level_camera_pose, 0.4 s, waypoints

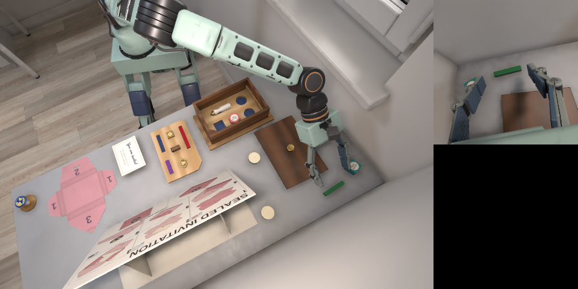R 265 683 192, 35 72 -60, -86 -1 -51, 86. Base. Camera 748, -9 92 39, 100 9 0
R566671298535572440414499449086 B500500500

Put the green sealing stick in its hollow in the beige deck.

R570680290536571439414500449086
